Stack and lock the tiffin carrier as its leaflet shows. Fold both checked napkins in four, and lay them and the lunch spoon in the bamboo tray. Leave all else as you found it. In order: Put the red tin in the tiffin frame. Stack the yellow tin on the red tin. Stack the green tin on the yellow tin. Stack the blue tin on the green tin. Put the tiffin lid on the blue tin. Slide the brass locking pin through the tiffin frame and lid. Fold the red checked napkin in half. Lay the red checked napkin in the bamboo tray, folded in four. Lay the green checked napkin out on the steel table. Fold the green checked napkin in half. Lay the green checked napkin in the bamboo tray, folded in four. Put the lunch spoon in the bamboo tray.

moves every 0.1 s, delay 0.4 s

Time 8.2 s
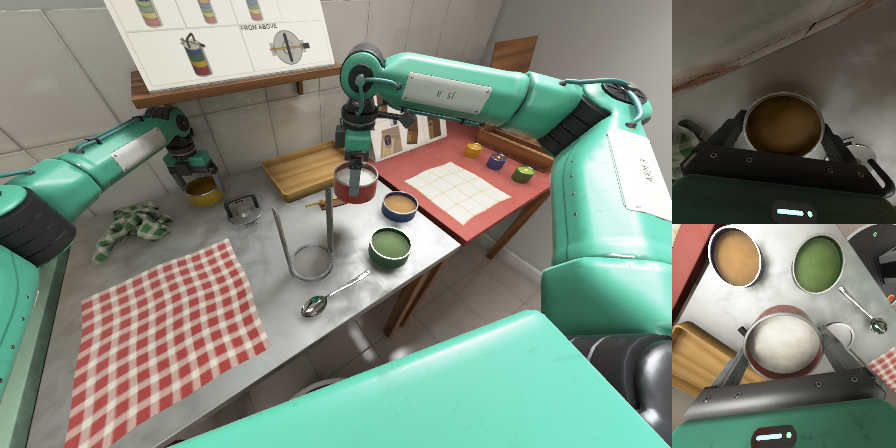C547 R515580362500600500494500400103e605538341 L399616396500600500600500501104e391559303

R470483463501485500500e473482502
R465493459500486500500e468488505
R467501462500490500500e469492506
R472505465500494500500e472494505
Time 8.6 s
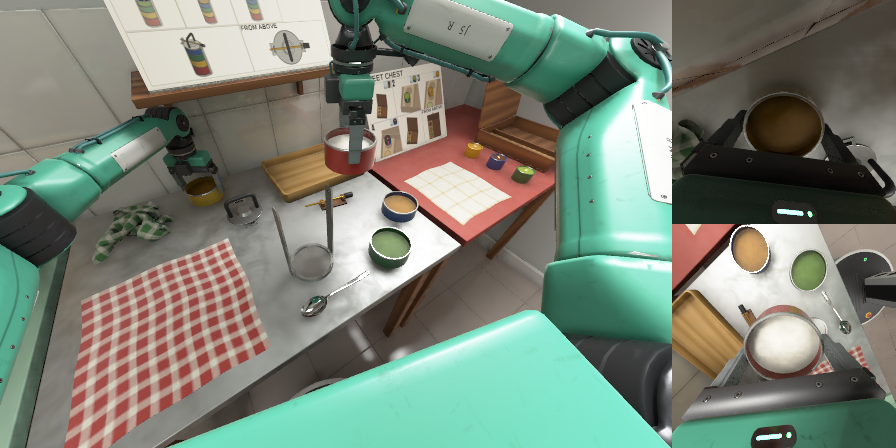C547 R510558356499600499516499401103e598525340 L399616396500600500600500501104e391559303

R479505474500497500500e478497504 L500499499
R486504481e484499503
R493502490e492501502
R498500497e497501501
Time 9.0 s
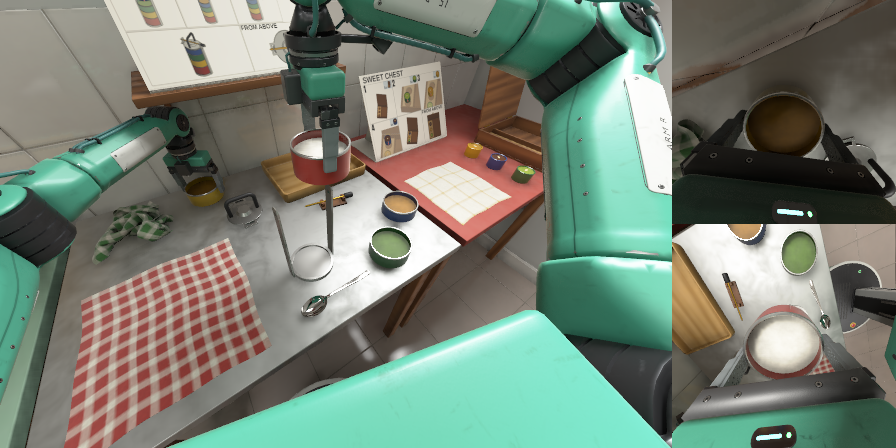C547 R496554340500600500535500406103e586518341 L399616396500600500600500501104e391559303

Re500500500
hold
hold
hold
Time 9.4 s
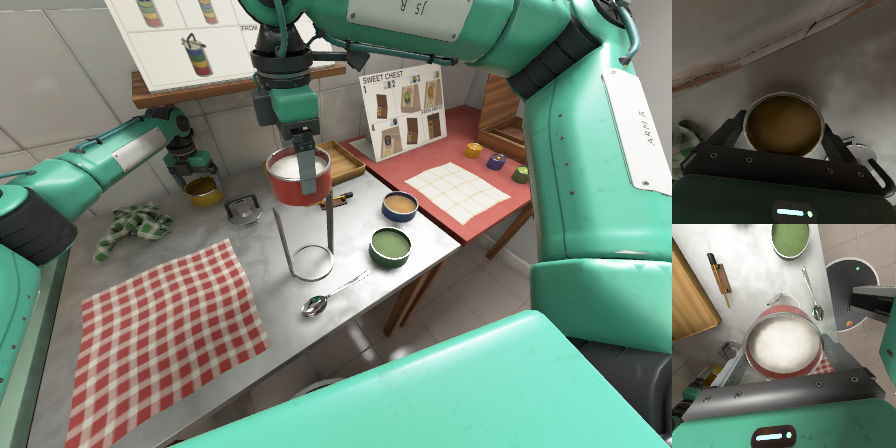C547 R489556331500600500538500408103e579517342 L399616396500600500600500501104e392559303

hold
R502504498
R502512497
R502520497
R501526499
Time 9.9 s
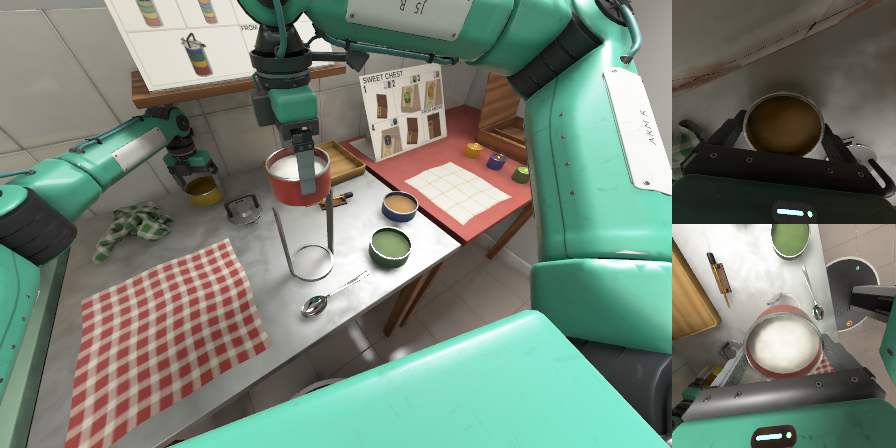C547 R488556331500600500538500407103e579516342 L399616396500600500600500501104e392559303

R500538499
R500549499
R500553499e500527510
R501553499e499525508
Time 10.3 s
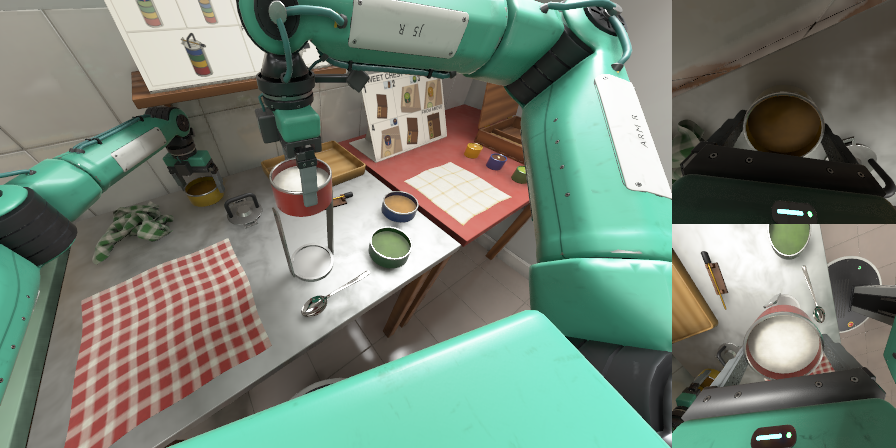C547 R489563331500600500538500407103e580519343 L399616396500600500600500501104e392559303

R501554499e498526508
R500553499e497528508
R500544499e496524506
R500535499e498520505
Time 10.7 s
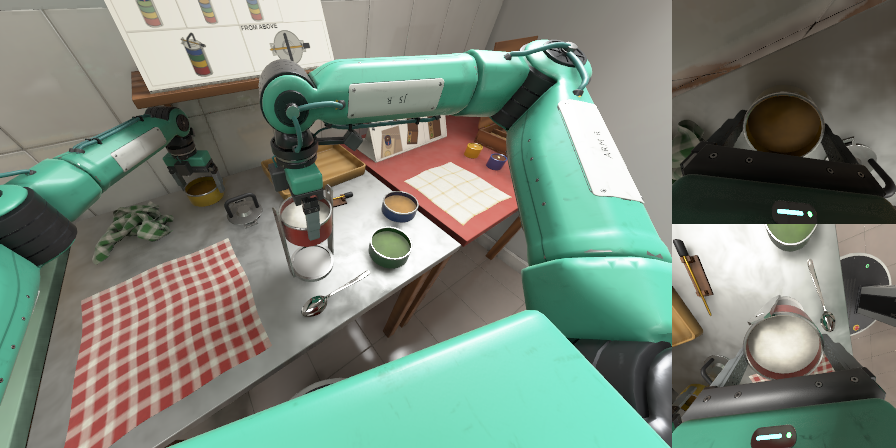C547 R489586331500600500538500407103e580529347 L399616396500600500600500501104e392559303

R500522499e497513503
R501511499
R501504499
hold
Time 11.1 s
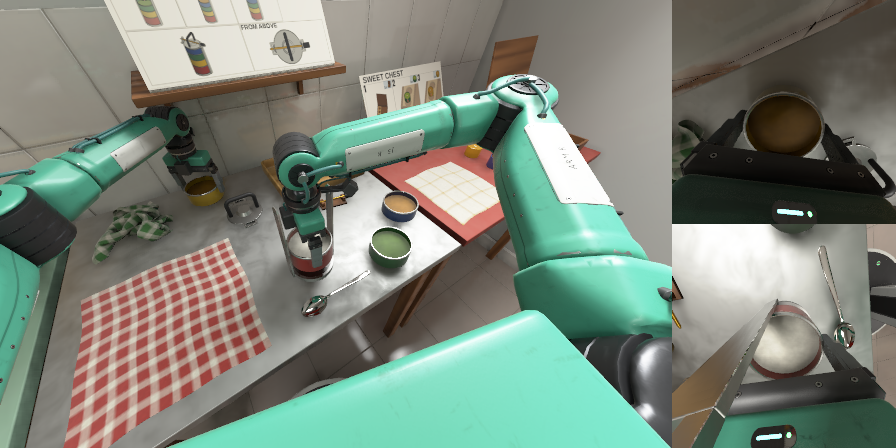C547 R489608331500600500538500407103e579540350 L399616396500600500600500501104e392559303

R500499499
hold
R500500499500500500510 L501498498
R500499499500500500503 L502493494
R500496499 L504488488500500500500
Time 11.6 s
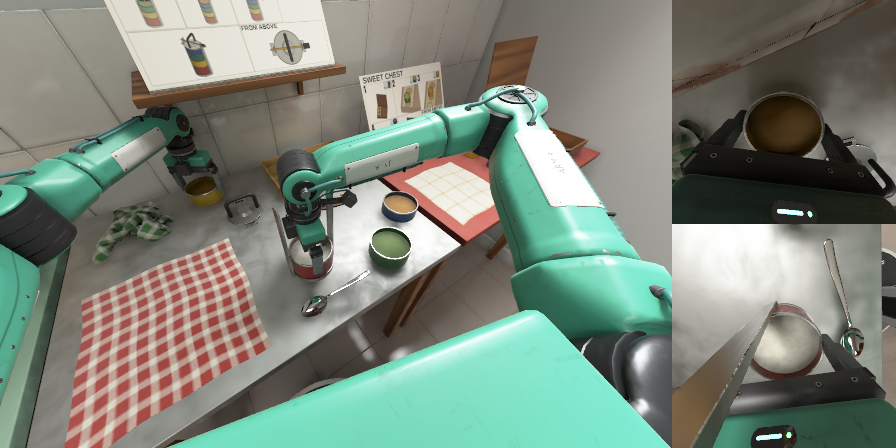C547 R489613331500600500538500407103e579544351 L399616396500600500600500501104e391559303

R500484499 L508487473e475493483
R501472498500500500504 L513490457e463492473
R501458498 L515492449e462496469
R500447499 L517494448e468499471
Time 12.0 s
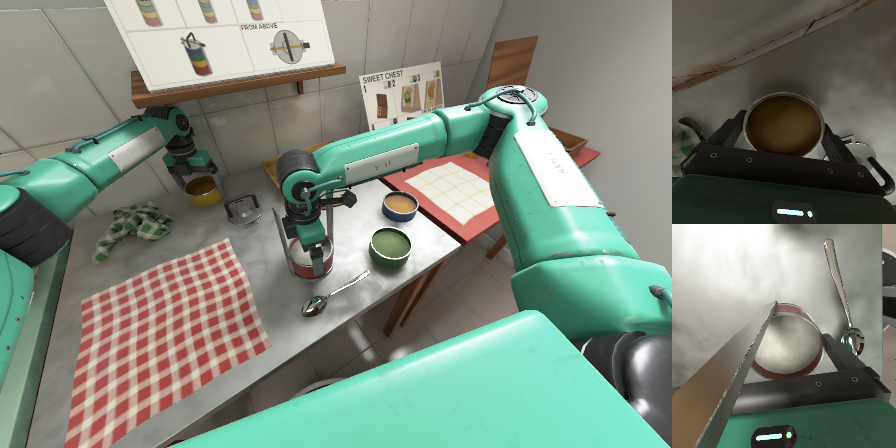C547 R489613331500600500538500407108e578544350 L399615395500600500600500500104e390559302

R501443500 L517494450e473498472
R501443499 L517493452e478496475
R501442499 L520488454
R504446499 L523482460
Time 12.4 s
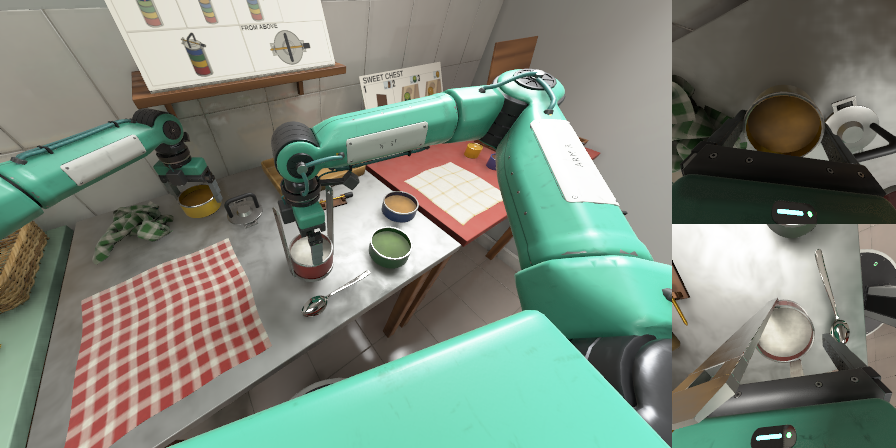C547 R489602331500600500538500407110e580538349 L404612380499600501600501501104e375556290

R518459502500501500500 L527476469499501500500
R533475505500502500500e531494490 L532470481499503500500
R547490508500502500500e544503488 L539468501500509500500
R553502509500503500500e550514488 L543469518500514500500
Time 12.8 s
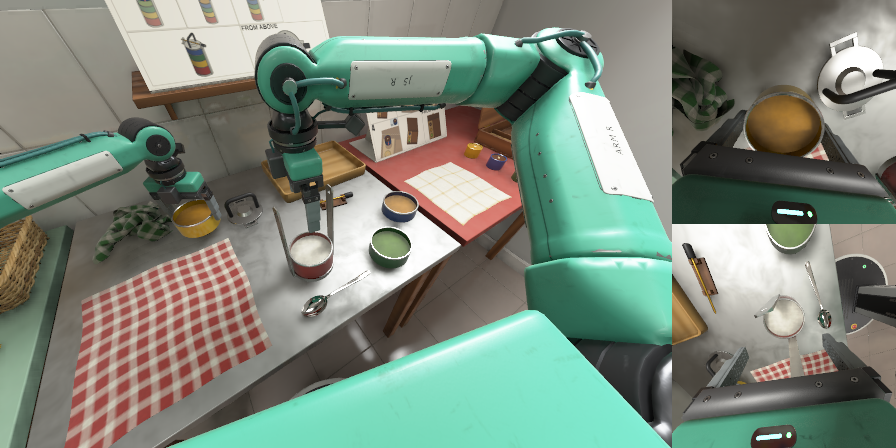C547 R489576331500600500538500407110e581526346 L411609359500600501600500501104e364554278

R552514510500503500500e550521487 L545470527500516500500
R548524508500503500500e547525486 L544470529500516500500
R542534506500503499500e542527486 L543471525500516499500
R538541506500503499500e539528485 L542471519500517499500
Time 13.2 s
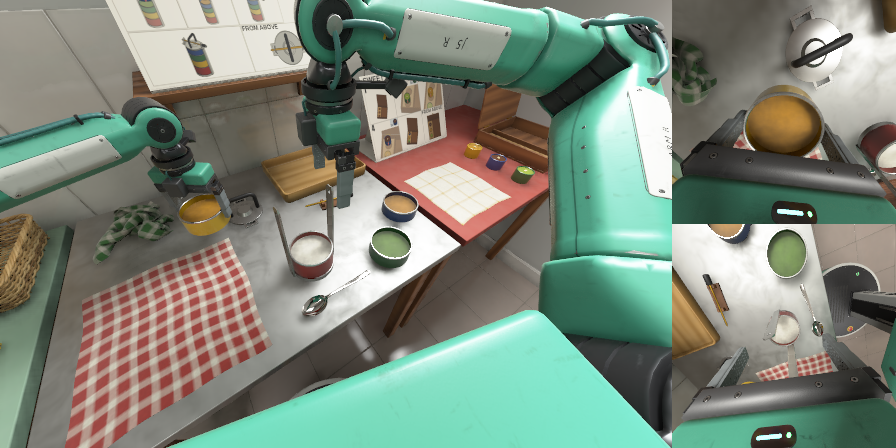C547 R502564333500600500536500407110e594522341 L425598351499600500600501494104e366549280

R536544506500503500500 L540470509501517500500
R534543505500503500500 L537470497501517500500
R527543503 L535471484501517500500e519485508
R519540502500502499500 L533471474500517500500e514482503
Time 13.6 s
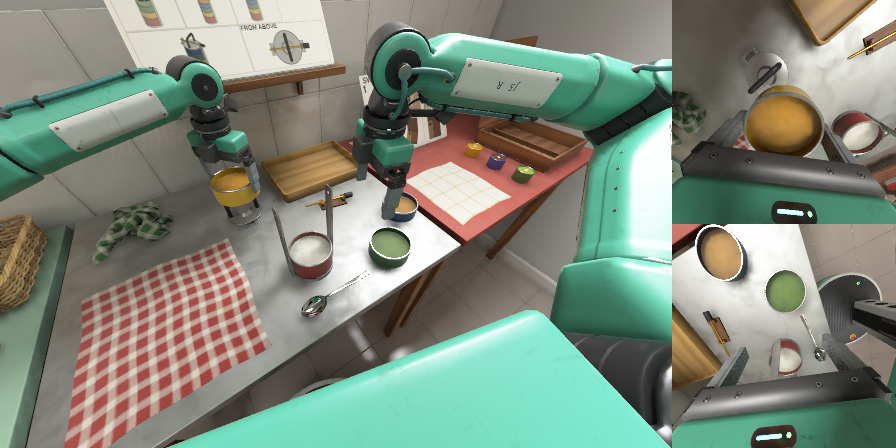C547 R525577337500600500531500405110e614533334 L446584364500600499594500466104e381543294

R510531501 L531471466500516500500
R503523500501500500500 L531471460500516499500e508478497
R500512499 L531471457500516499500e509471494
L531474457500515500500e511476496
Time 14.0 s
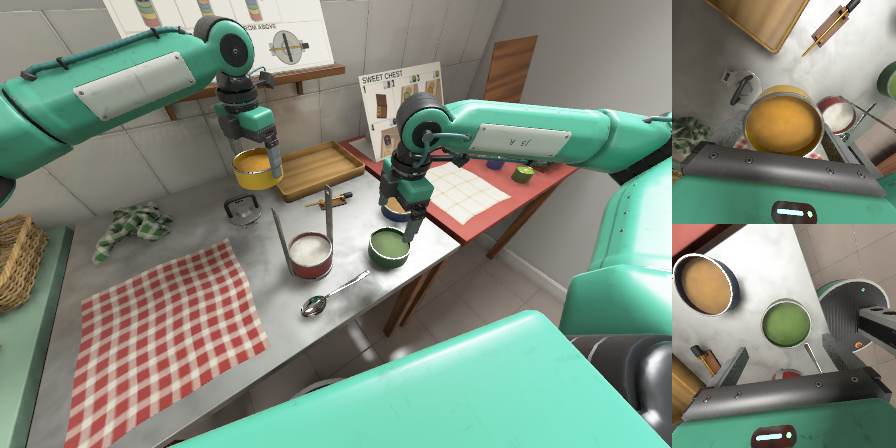C547 R537594339499600499528500404110e629545326 L461573362500600500584500446104e393536301

L530483463500512500500e513486501
L527493471499507500500e514493504
L522500479499503500500e512498505
L517503485e510500505
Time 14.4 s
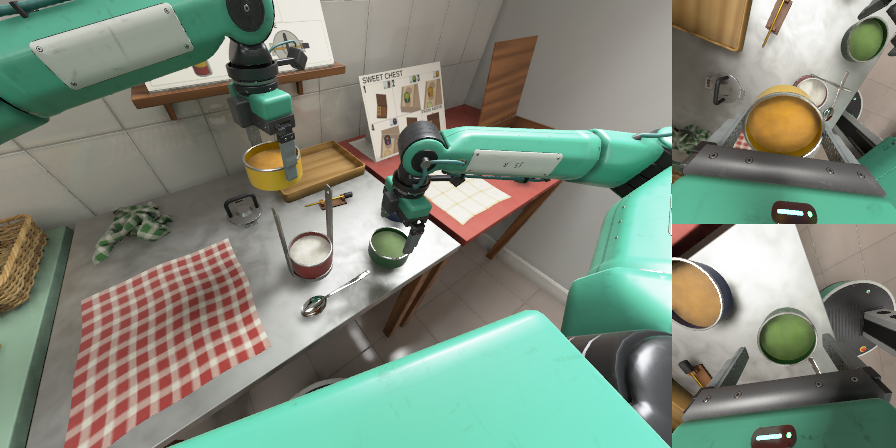C547 R540605340500600500527500404110e632550324 L477559344500600501565501424104e397525299

L510502491e505500503
hold
hold
hold
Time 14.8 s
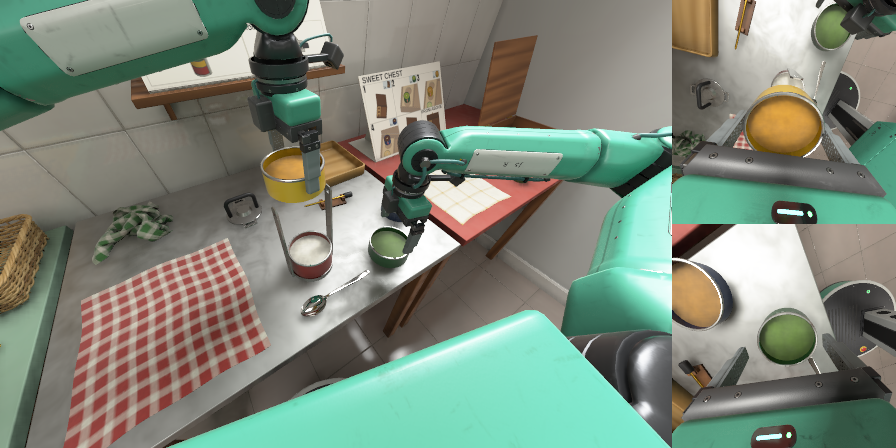C547 R540605340500600500527500404110e631550324 L488557332499600500558500418104e402521300

hold
hold
hold
hold
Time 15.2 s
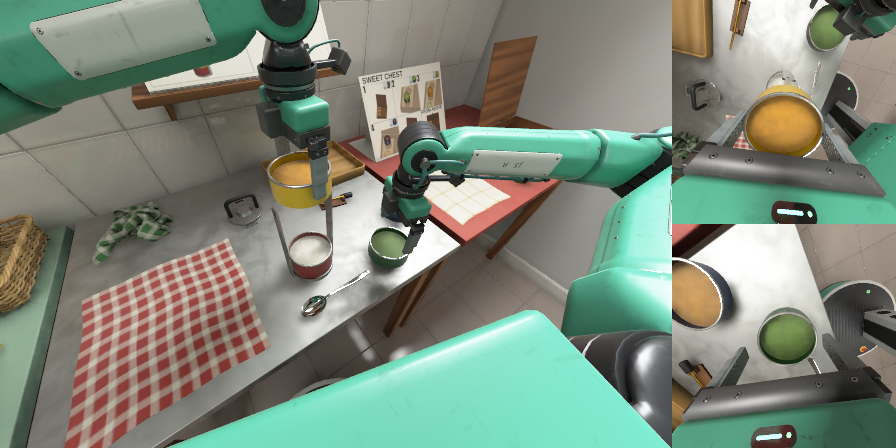C547 R540605340500600500527500404110e632550324 L490558331500600500558500418104e404521301

hold
R499499499
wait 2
R495503495 L498504500
R492508493500501500500 L498511501
R493511494 L498519500
R496512497 L499526499
R499514498 L500537498
R500516499 L500547498e495524506
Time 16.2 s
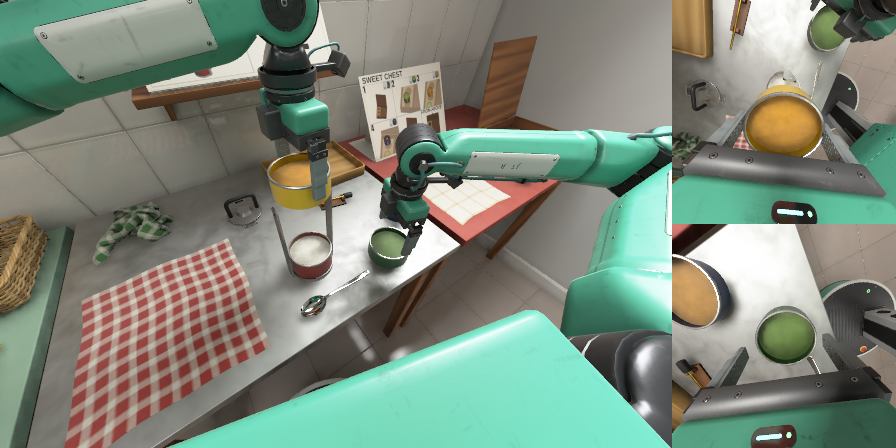C547 R539607339500600500527500404110e631550325 L489560332499600500558500418104e403521301

R500516499e498504502 L499552499e495526506
R499514499 L499551499e496526506
R499508499 L499544498
R500503498500500500480 L500535497
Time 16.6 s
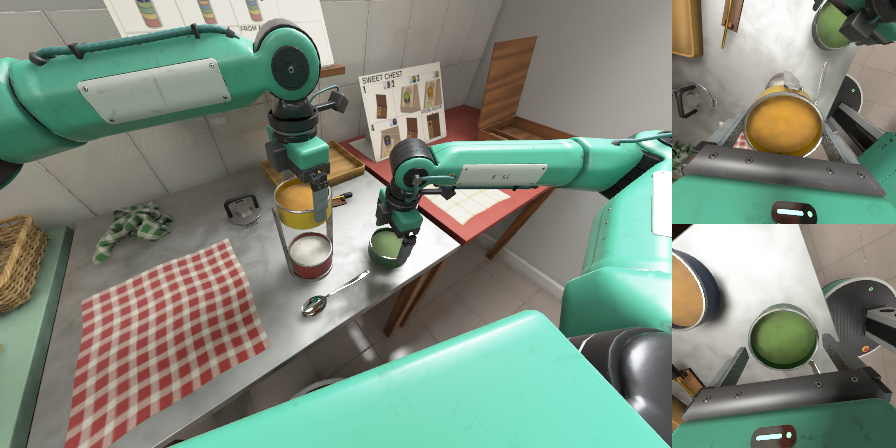C547 R538613338500600500526500403110e629552327 L489575332499600500558500419104e402528303

L500522498
L500511498
R499499499
L499499499
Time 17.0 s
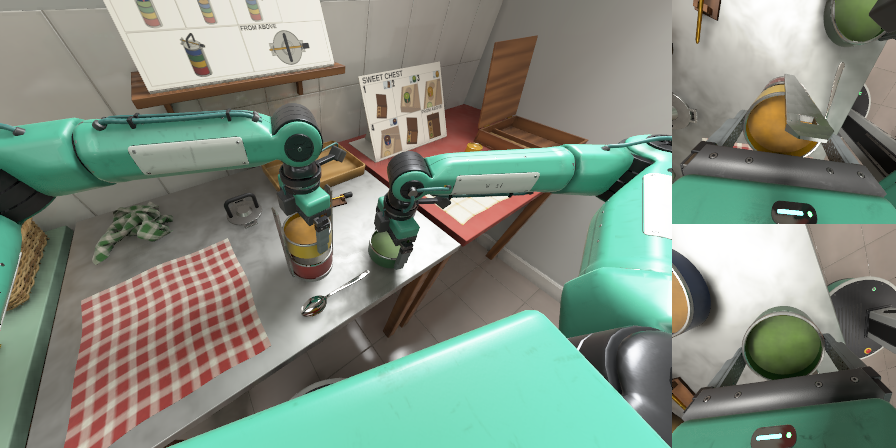C547 R538618338500600500526500403108e629554327 L489597332499600500558500419104e400539305

hold
hold
L500498499500500500510
L500495499
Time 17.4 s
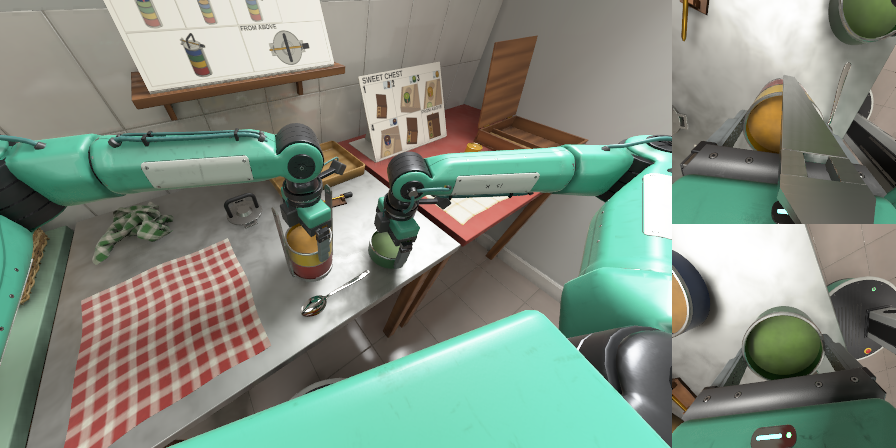C547 R538618338500600500526500403103e629554327 L489602332500600500558500418104e400543306

L499482499
R500497499 L499467499
R500488499 L500452499e502475495
R498476498 L500443498e503470493
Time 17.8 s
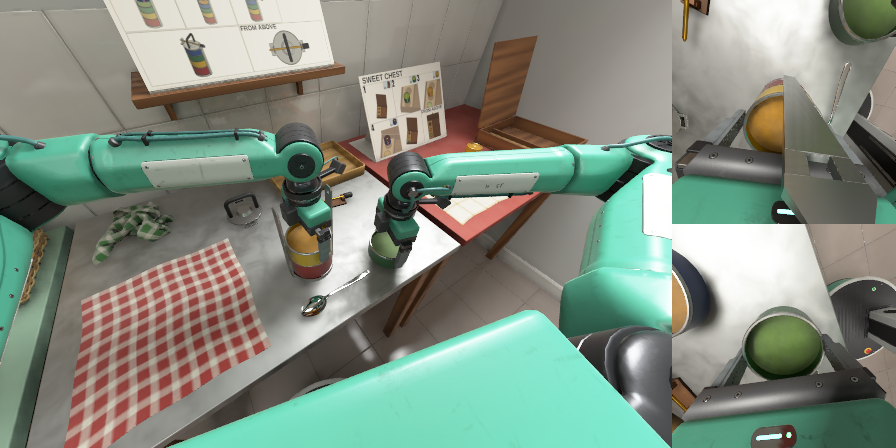C547 R537618338500600500526500403103e629554327 L489601332500600500558500419110e400543306

R494461494500498500500 L499439499e506469493
R489451490500497499500 L496444501e504474493
R481447486500495499500 L483459511e495485492
R475448482500493500500 L468477522e487497492
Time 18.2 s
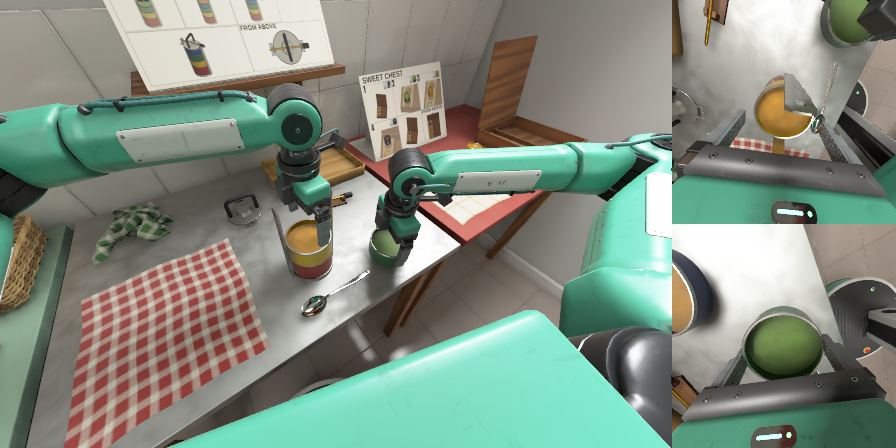C547 R538615338500600500526500403103e629554326 L489585332500600500558500418110e401536305

R473449480500493500500 L457492531e481506492
R473448479500492500500 L453501535e479512493
R473448478500492500500 L454510534e481516495
R472449479500492500500 L457518531e483518496
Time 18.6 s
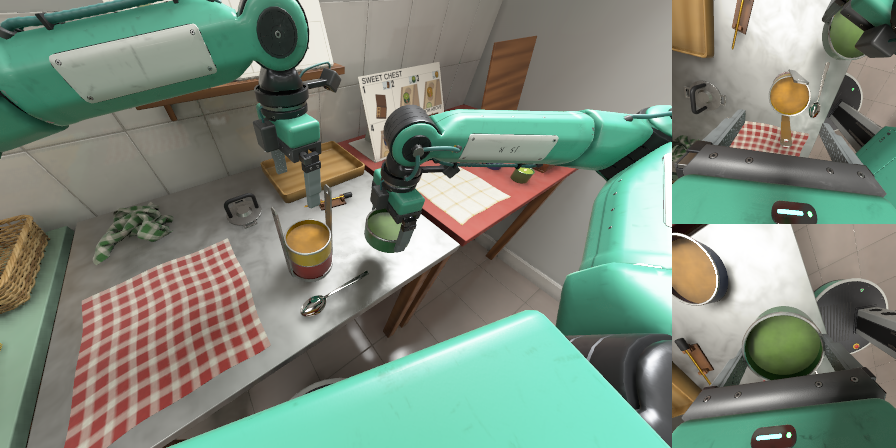C547 R531594334500600500532500405103e624545330 L484564336499600500558500418110e400525301

R471455485500492500500 L462529527e484519496
R469460493500492500500 L465535525501500500500
R464475509500492500500 L475531518
R459488522500492500500 L484524511
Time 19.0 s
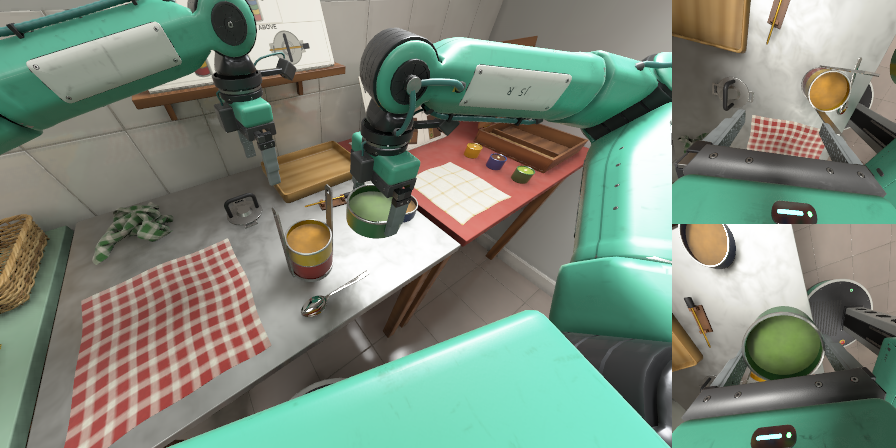C547 R520572325500600500543500410103e612531335 L465566351500600499558499418110e392529298

R460499521500494500500e462498512 L493512505
R463504513501497500500e465498509
R471506504e471500507
R478506498e479501505
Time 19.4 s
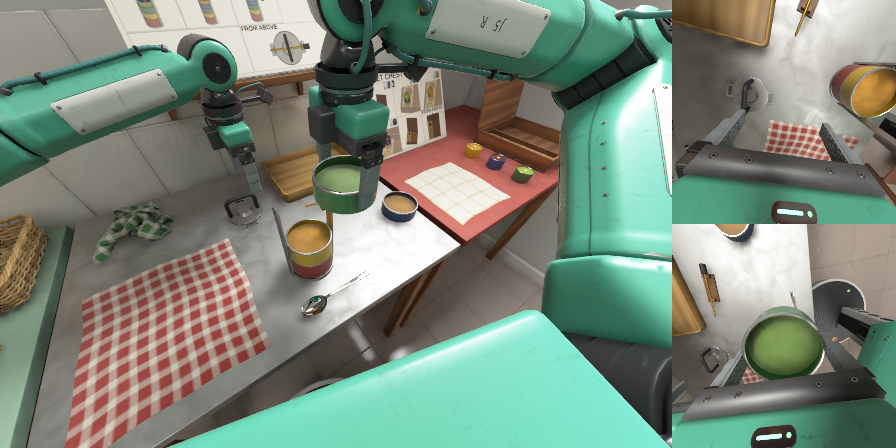C547 R505558326500600499554499416103e597521339 L452579361500600500558500418110e387538297

R488503498
R497501499500499500500
hold
hold
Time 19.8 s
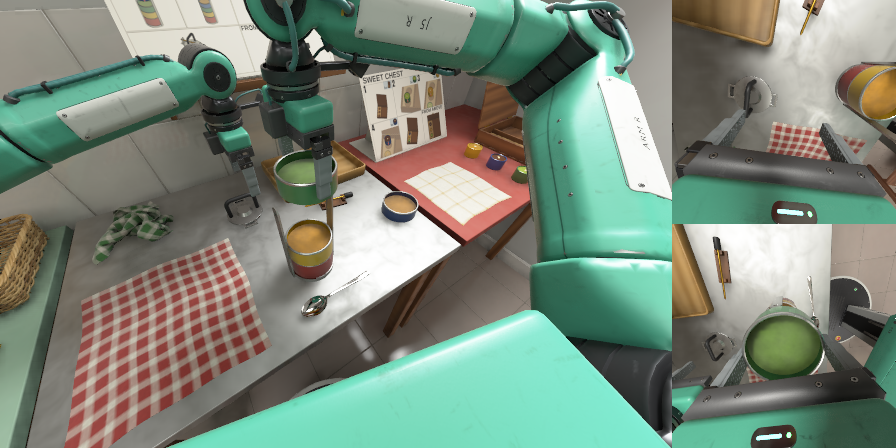C547 R491559331501600500558499418103e581520343 L451581362500600500558500418110e386539297

hold
hold
hold
hold
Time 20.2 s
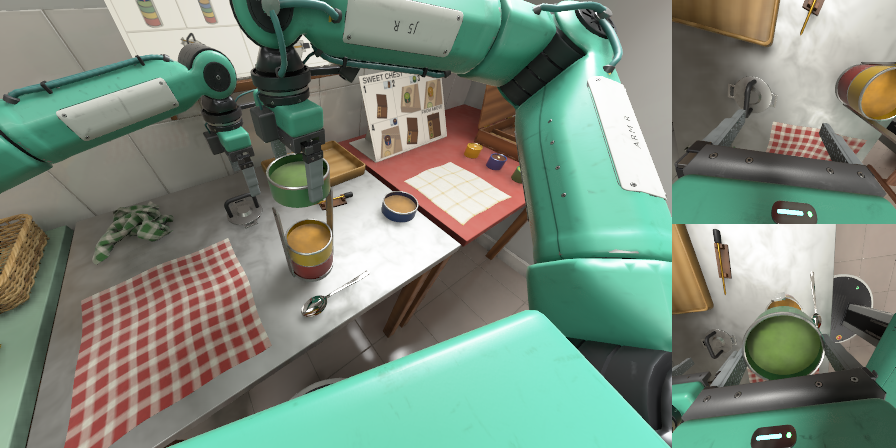C547 R488560331501600500558500419103e578520343 L451581362500600500558500418110e386539297

hold
R501499499
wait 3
R501505499
R501512498
R501520498
R501528499
R500539499
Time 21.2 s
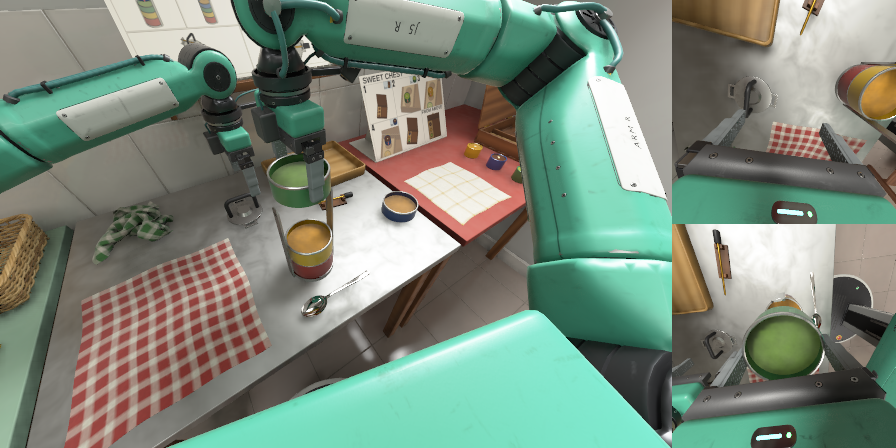C547 R488561331501600500558499419103e579520343 L451581362500600500558500418110e386539297

R500548499e501523508
R500545499e501521507
R501536499500500501500e500518505
R500522499
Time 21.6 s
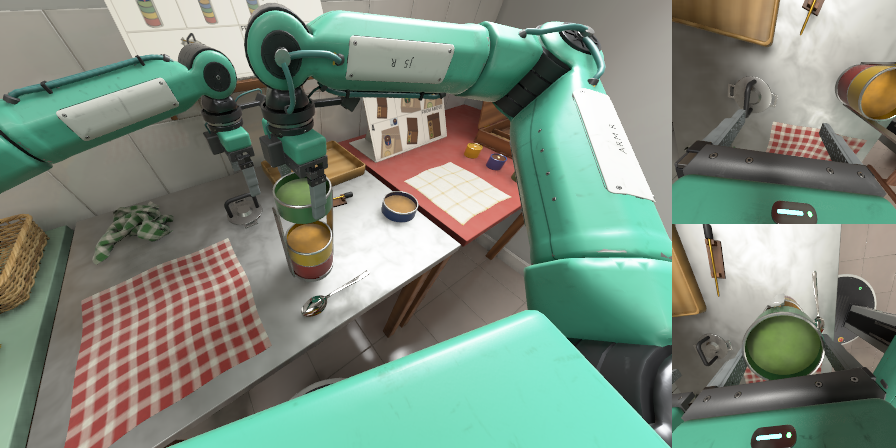C547 R489572331501600500558500419103e579524345 L451581362500600500558500418110e386539297

R500511499
hold
hold
R501498499
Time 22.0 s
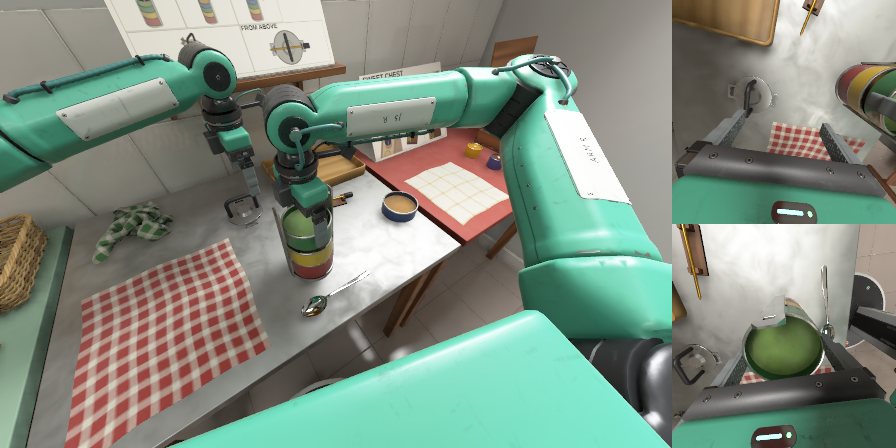C547 R489591330500600500558500419103e580533348 L451581362500600500558500418110e386539297

hold
R500499499500500500510 L500499499500500500492
R500498499500500500505 L497502503502500501500
R500495499500500500503 L493505507505501503471
R500482499 L487509513509501506500
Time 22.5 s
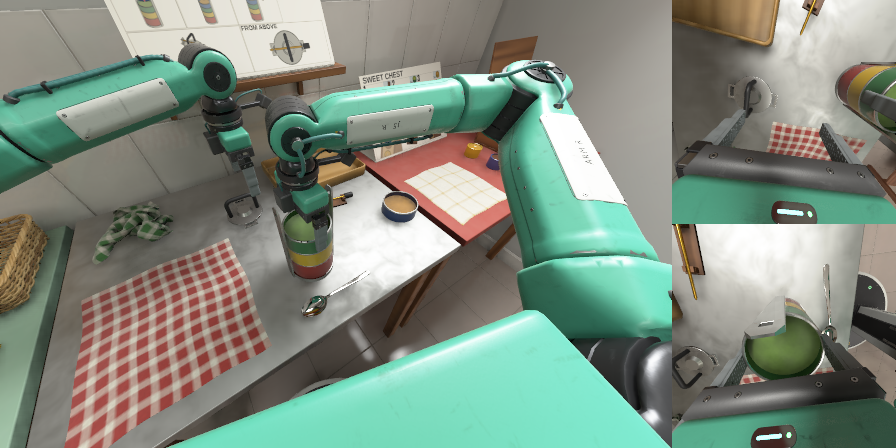C547 R489593331500600500558500419103e580535349 L451581362500600500558500418110e386539297

R500466498 L483512518511500508479
R500451498 L481513520513501509500e497500498
R502446500501501500500 L482515519513501509490
R510458505500505500500 L486518515510500507500
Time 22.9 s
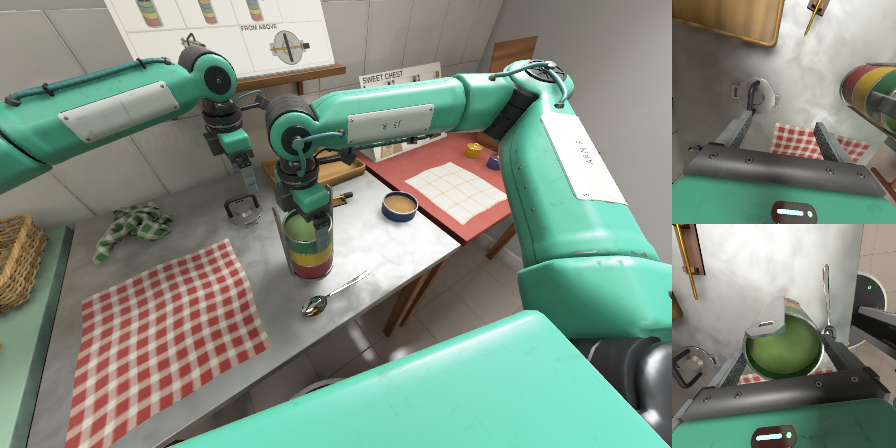C547 R489592331500600500558500419109e580535349 L450583364498600503557504418081e385540296

R521476513500511500500 L490523510507500505500
R534499524500517499500e535505493 L495523506504501503500
R544516531500522500500e545514491 L499519502
R548523533500524500500e548518489 L500510500501500500500
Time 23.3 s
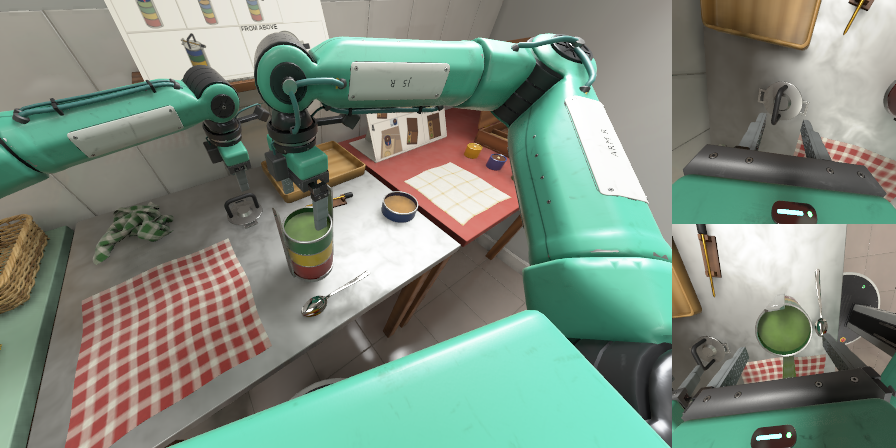C547 R489573331500600500558500418110e580526346 L442589372485597521555526420051e384540295

R549524533500524500500e546520487
R548524532501524500500e542522486 L500499498
R547523532501524500500e537521485
R546523532500524500500e533518484
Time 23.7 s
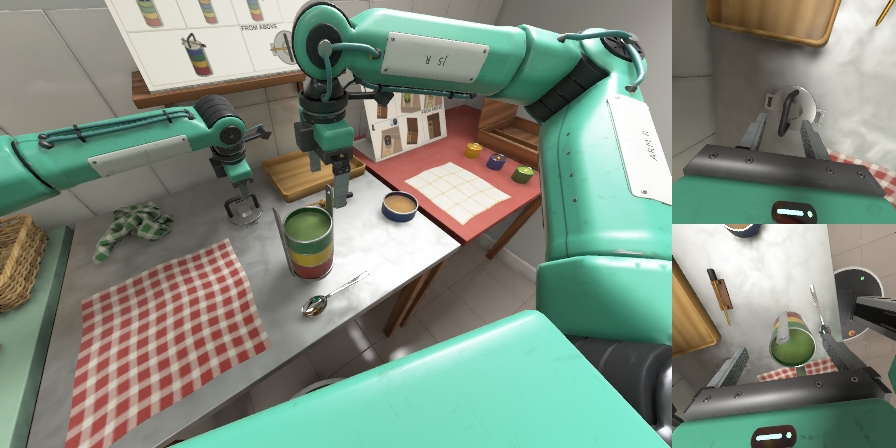C547 R503571340500600500536500407110e595527342 L439599376481594528553534422051e383544296

R546523533500524499500e530517484
R547523533501523499500e527517484
R545524531501523500500e524515484
R538526526501520500500
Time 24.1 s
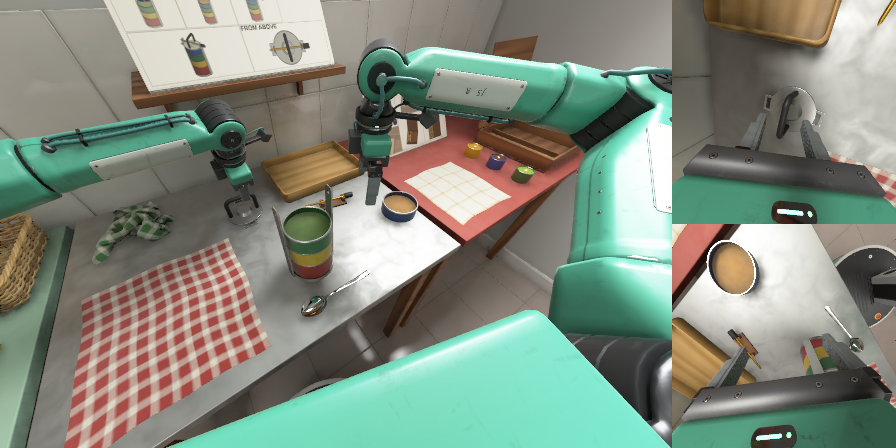C547 R521580353500600500504500400110e615536335 L439600376481594529553534422051e382545295

R528527519500514500500
R515526511500508500500
R506522504
R501512500501501499500
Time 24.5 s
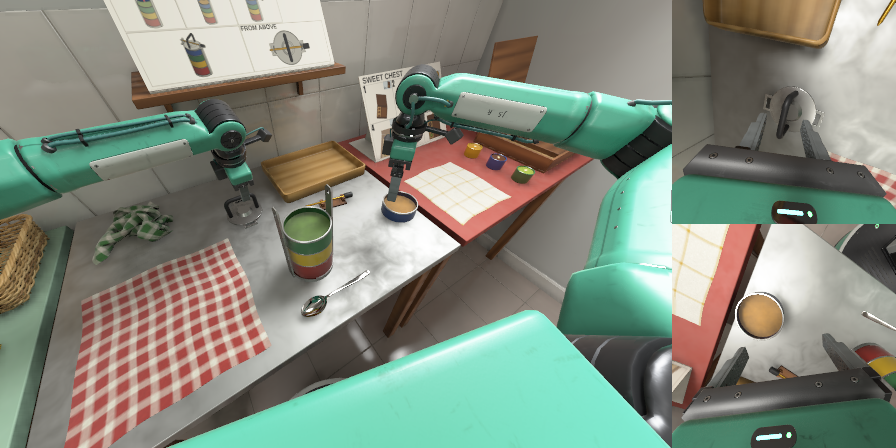C547 R543591368500600500468500405110e628543327 L439600376481594528553534422051e382545295

hold
hold
hold
hold
